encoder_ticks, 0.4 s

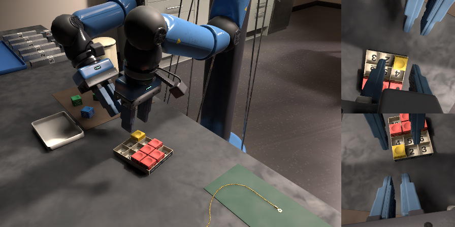R joints -29 34 58 38 -81 104, 529 195 60, -14 63 -77, 98 22 0, 14. L joints 14 17 95 13 -112 -86, 526 275 67, 4 -20 -98, -98 -21 0, 40. Torso joints 673. Camera 789 715 418, -54 -64 -55, -77 64 0
1713,2434,2709,2485,1127,3234,14,2202,2239,3131,2195,775,1066,40,673

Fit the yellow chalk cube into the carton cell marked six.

1713,2434,2709,2485,1128,3233,14,2201,2225,3118,2193,801,1060,40,673
